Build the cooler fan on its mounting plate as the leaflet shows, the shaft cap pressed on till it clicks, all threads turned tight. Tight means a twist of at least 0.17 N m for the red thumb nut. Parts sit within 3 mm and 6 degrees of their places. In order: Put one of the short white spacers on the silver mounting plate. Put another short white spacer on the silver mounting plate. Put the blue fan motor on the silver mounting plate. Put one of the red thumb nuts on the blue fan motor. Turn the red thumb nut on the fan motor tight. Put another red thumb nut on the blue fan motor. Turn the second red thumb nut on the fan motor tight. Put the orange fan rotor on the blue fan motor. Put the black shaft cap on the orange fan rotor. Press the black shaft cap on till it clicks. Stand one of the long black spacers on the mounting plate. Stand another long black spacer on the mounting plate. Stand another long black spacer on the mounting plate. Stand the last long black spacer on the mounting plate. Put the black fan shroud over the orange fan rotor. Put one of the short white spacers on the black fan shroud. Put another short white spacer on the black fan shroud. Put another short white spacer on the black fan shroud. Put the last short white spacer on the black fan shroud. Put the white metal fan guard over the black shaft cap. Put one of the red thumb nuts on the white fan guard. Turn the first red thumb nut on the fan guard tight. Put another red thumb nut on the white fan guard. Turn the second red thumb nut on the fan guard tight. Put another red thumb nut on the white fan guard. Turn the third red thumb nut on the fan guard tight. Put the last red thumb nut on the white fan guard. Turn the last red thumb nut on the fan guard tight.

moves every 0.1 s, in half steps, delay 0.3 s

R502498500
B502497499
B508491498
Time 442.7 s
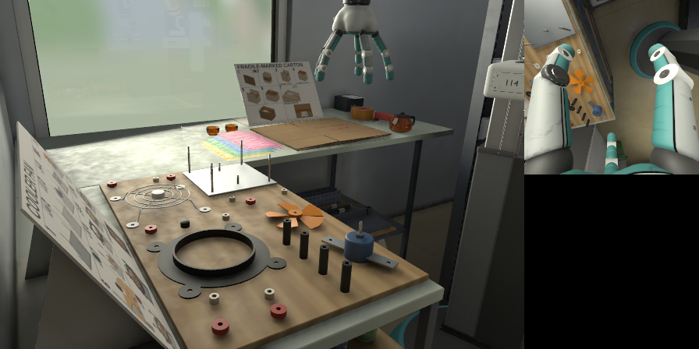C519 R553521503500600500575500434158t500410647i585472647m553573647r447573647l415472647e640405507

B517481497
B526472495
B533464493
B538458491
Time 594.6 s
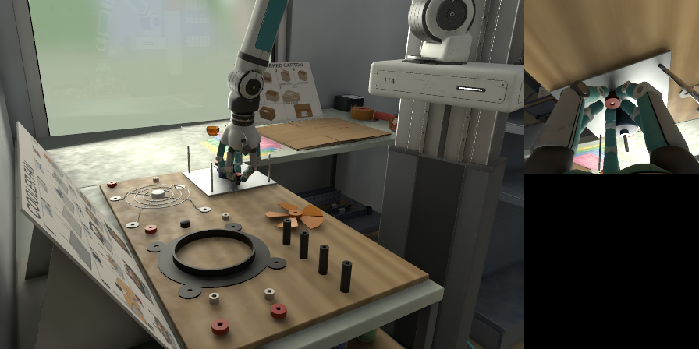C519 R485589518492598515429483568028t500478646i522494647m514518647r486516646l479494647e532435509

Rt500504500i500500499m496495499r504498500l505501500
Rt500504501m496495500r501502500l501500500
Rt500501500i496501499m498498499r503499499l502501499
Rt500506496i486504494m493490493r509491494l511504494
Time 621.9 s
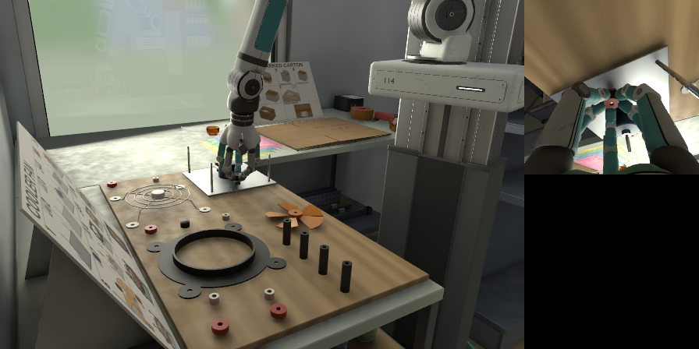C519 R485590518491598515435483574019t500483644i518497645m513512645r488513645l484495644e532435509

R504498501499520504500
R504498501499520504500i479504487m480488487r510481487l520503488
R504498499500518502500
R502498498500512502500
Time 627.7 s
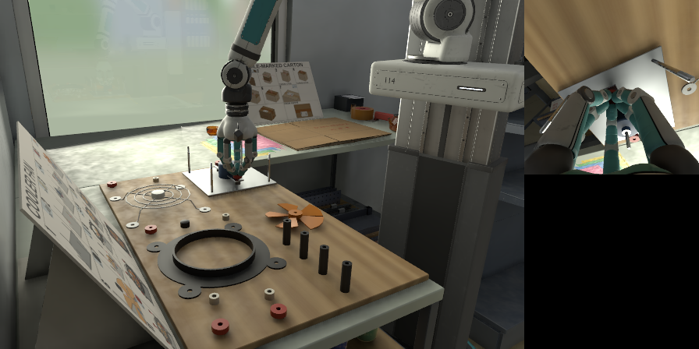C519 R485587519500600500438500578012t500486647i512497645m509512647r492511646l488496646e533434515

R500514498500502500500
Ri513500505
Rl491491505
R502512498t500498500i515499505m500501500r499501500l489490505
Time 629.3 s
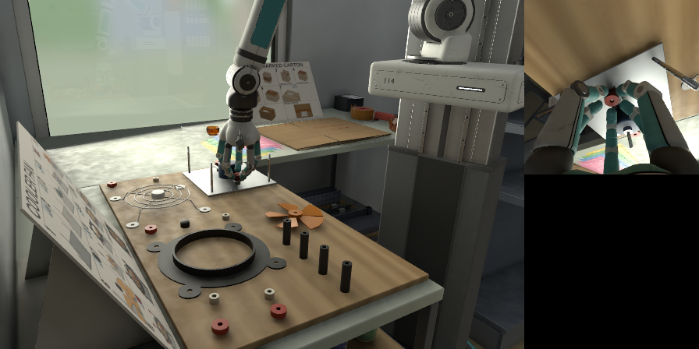C519 R485589518492599514436484575029t500478647i522493647m513518647r487518646l478493647e533434509

Rr502503501
Rt500502500i499500500m499499500r502502501l501501500
Rt500505500i496501500m497496500r504499501l505502500
Rt500506500i495502500r504498501
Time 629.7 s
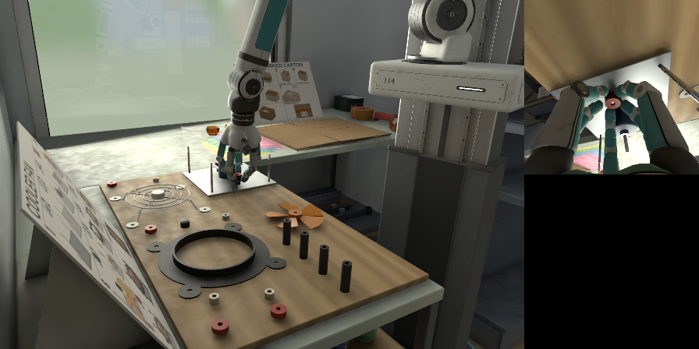C519 R485589518492598515429483568028t500478647i522493647m513518647r485516646l479493647e532435509

Rt500506500i500501500m497495500r505498500l505501500
Rt500502499i498501499m499498499r503500499l501500499
Rt500507495i489504494m494491494r507492494l510503494
Rt500514491i480506488m488483487r512484488l518506488
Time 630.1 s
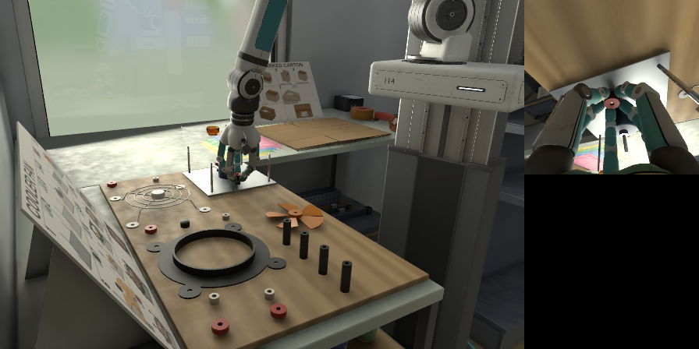C519 R485589518491599515428483568022t500482648i520493648m511516648r487515648l482494647e532435509

Rt500518489i473508483m484478483r516479484l524508484
Ri474505484r516480484
R502498500500508502500i474503484m484481484l522509485
R502498500500516502500i475501485
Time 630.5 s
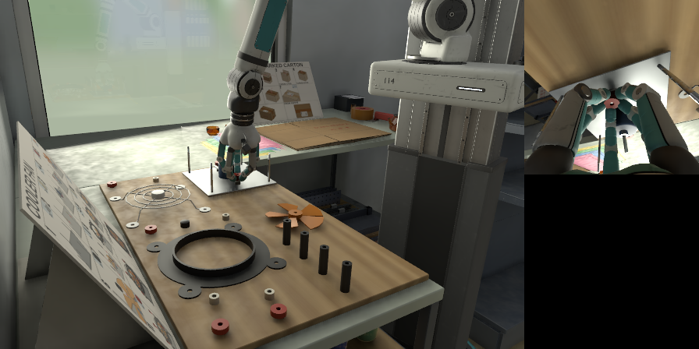C519 R485590518492599515429484568019t500483646i519496646m511514646r488514646l484494646e532435509

R502498500499518504500t500515492i477500487m484483487r514482487l519508488
R502498500499518504500t500513493i480499489m485487489r511485489l516507490
R502498500500520502500t500514492i478500488m483485487r512482487l519507489
R502498500500520502500t500516491i476501486m481483484r512480485l521507487
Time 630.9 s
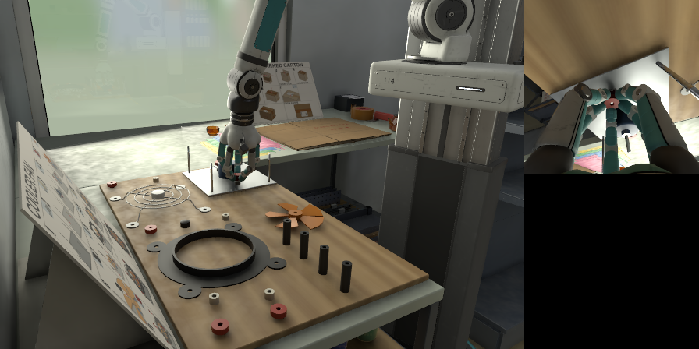C519 R485590518492599514434484573018t500483646i519497646m512513646r489514646l484495645e532435509

R502498500499520504500i477501487m482484485r511480486l520505488
R502498500499520504500t500512494i482500491m484489489r508483490l516503491
R502498500500520502500i483501491r507483490
R502498500500518502500t501514493i482503490m483488489r507481489l517502490
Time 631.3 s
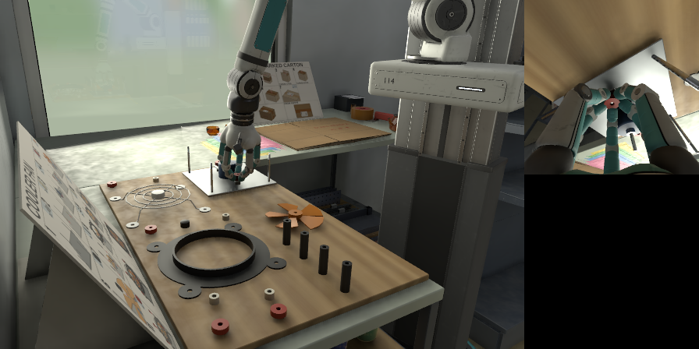C519 R485590518491599514447483583019t500483646i518494646m512513646r491515646l484497646e532435509

R502498500500512502500t501516491i481505488m482486487r507479487l520502488
Rt501517490i479506487m480485485r508476485l522502487
Rt501518489i478507485m479484484r509475483l524502485
Rm479485484l524501485
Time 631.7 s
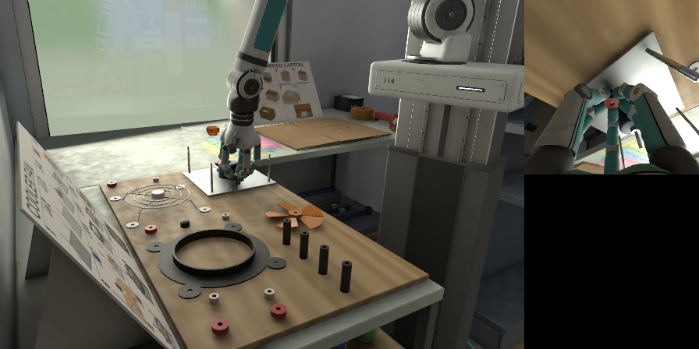C519 R485590518492599515457483589019t500483646i516493646m512513646r491516646l484498646e532435509

Rt501517490i479508486r508474483
R502498500500508502500
R502498500499518504500
R502498500499522504500t501517490i480509486m479486484r507474483l525500485
R504498499499520504500
R502498498499520504500t501517491i481511487m478487485r507473483l526498485
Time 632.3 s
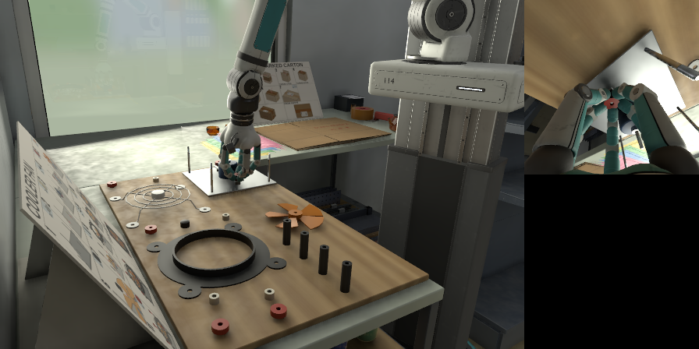C519 R485590518492599514461483591018t500484646i516493646m511512646r491515646l483497646e532435509

R502498500499522504500t501513493i484508490m483487488r510482488l521500488
Rt500505497i494504496m492495496r504494496l508499496
R500498500500508502500t500499500i500501500m499500500r501502500l499499500
Ri501501500m498501500r500502500l499498500
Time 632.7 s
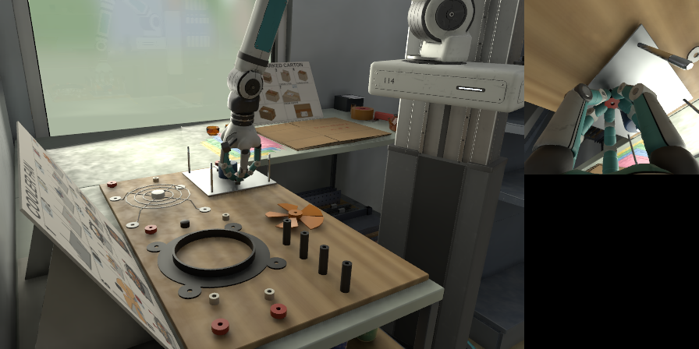C519 R485590518492599515475484595018t500484646i515492646m512513646r487511645l484500645e532435509

Rt500499500i501500500m498501499l499498500
Rt500499500m499501499r500501500l499498500
Rt500497500i503500500m500503499r499502500l498498500
Rl498498500
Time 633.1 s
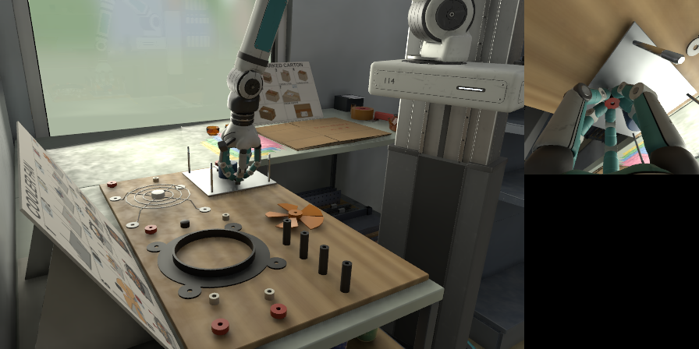C519 R485590518492599515480484597021t500483646i517491646m514513647r487514646l482500646e532435509

Rt500497500
Rt500499500i501500500m500503500
R502498502500496500500i499500500
R502498502503470496500t500501500i499500500m500503501
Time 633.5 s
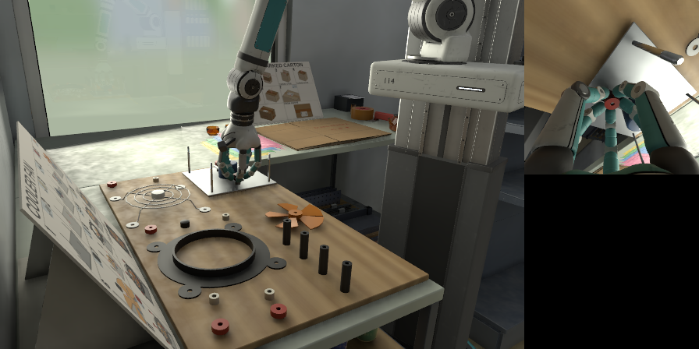C519 R485590518491599515480484597025t500479646i519491646m514514645r486516646l480497646e532435509

R504498503506440491500m500503501
R504498501506426489500i501501500m500502501l500499500
R502498500506426489500t500499500r501501500l499498500
R502498500505450493500i502501500l499497500
R502498500503480496500i501501500r500501500
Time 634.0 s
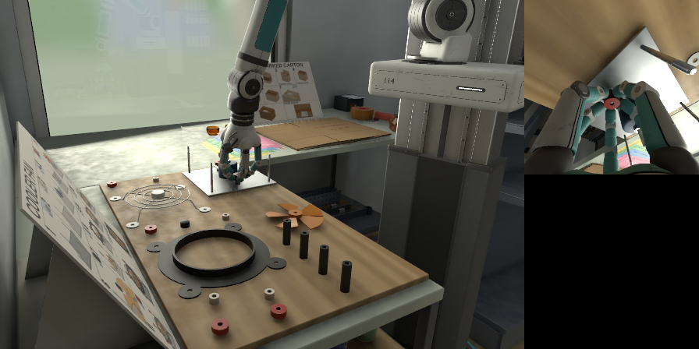C519 R485590518491598515459483589026t500480646i519491646m514517646r486516646l479497646e532435509

Rt500499501r501503501l500498501
Rt500500501i499501500m499500500r502502501
Rt500504501i496502500m497497500r504499501l503500501
Rt500505500l505501500
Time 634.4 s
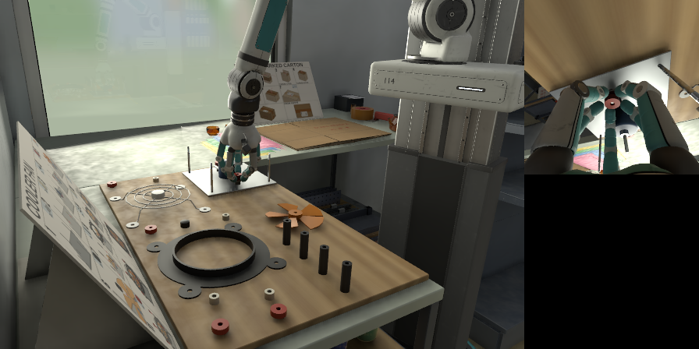C519 R485589518492598515429483568027t500479646i521493646m514518646r486515646l479494646e532435509

Rt500506500i500501500m497497500r503500500l505501500
Rm499500500r501501500l506502500
Rt500504498i494502497m497496498r505496497l505501498
Rt500510494i484505492m491487492r511487492l513504492
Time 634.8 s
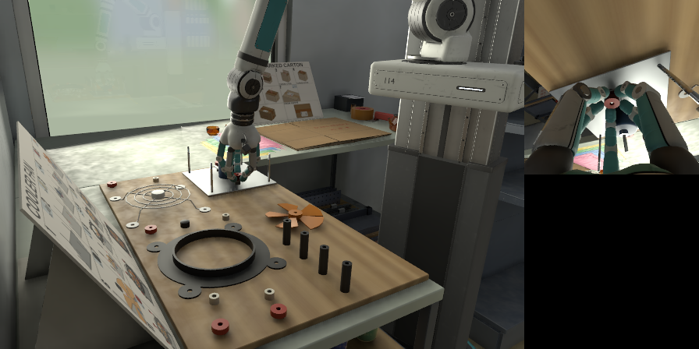C519 R485589518492598515429483568023t500481647i520493647m512516647r487515647l481494647e532435509

Rt500516490i475508486m485480485r516480485l521507485
Rt500518489i473509483m484479483r517478483l524508483
R502500502500508502500l523508484
R502500502500514502500
R502500502500518502500i474506483m484481484
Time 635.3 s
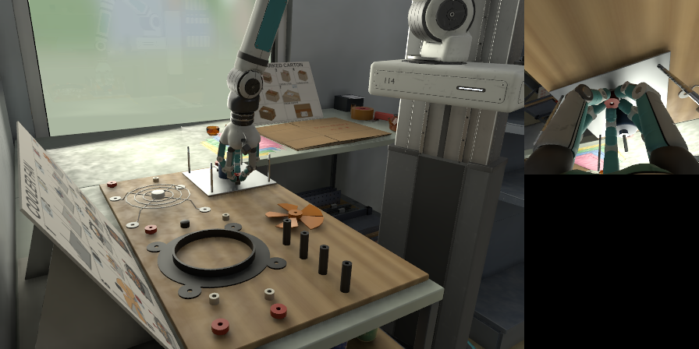C519 R485589518492599515429484568019t500484646i520494647m511514646r488514647l484495646e532435509

R500500500499520504500i475502484m482482484r515479483l521508485
R500500500499520504500
R500498500499520504500m480483484r513477484
R500498500499520504500
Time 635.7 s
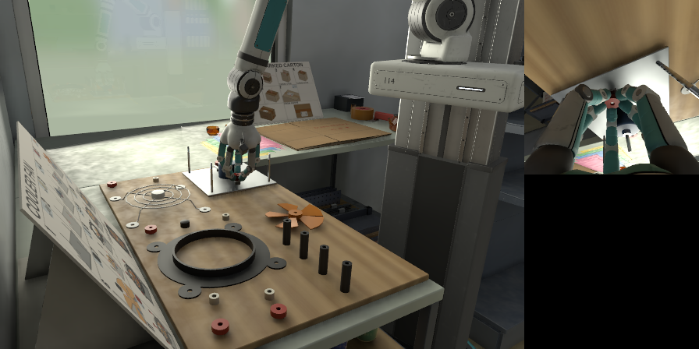C519 R485590518492599514436484575018t500484646i519498646m513513646r490515646l485496646e532435509

R500498500500520502500m478485484r511476484l521505486
R500498500500520502500
R502498500499520504500i477505485r510475483l522503486
R502498500499514504500
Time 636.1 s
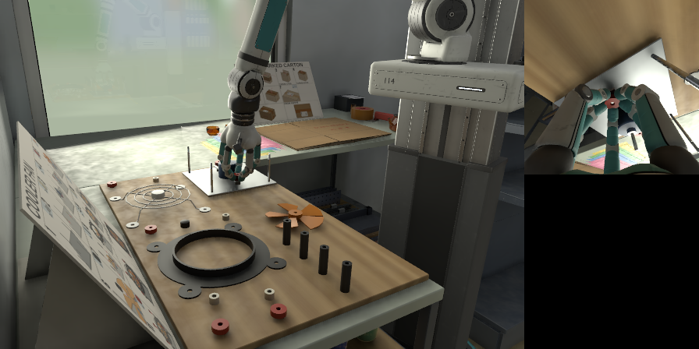C519 R485590518491599514447483583019t500484646i518496646m514512646r491516646l484497645e532435509

Ri479507486m478486484r509475483l523501485
hold
Rm478486484r508474483l524501485
hold
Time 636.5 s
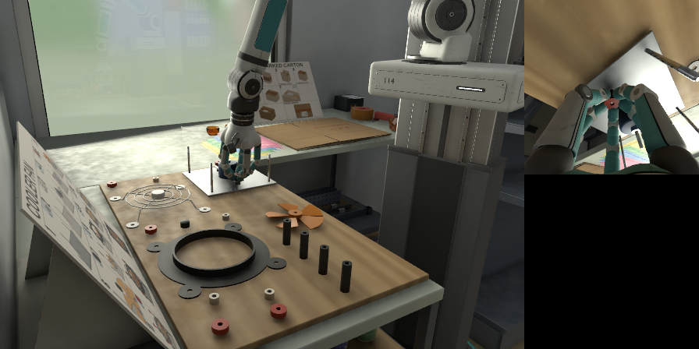C519 R485590518491599515458483589019t500484646i516494646m513513646r492516646l484498646e532435509

R502498500500508502500t501517489i480508486r507473483l524500485
R502498500500516502500
R502498500499522504500t501517490i481509487r506472483l525499485
R502498500499522504500
R502498500499522504500t501517490i482511488m479487485r505472483l525498485
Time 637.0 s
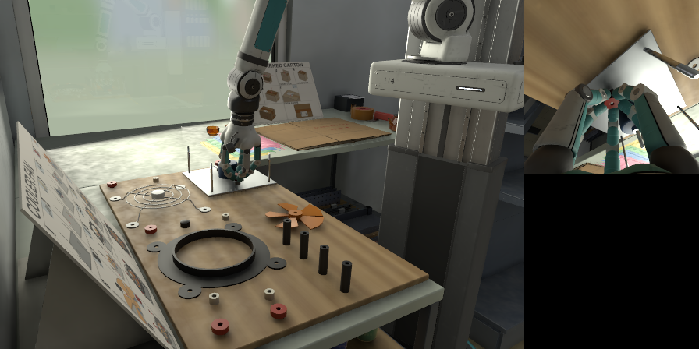C519 R485590518492599514463483591018t500484646i516494645m511513646r492516646l484498645e532435509

R502498500499522504500t501514492i485508490m484487488r508477485l520500488
Rt500505497i494504496m493495496r506495496l508499496
R500498500500508502500t500499500i500501500m499500500r502503501l499499500
Ri500501500m498501500r501504501
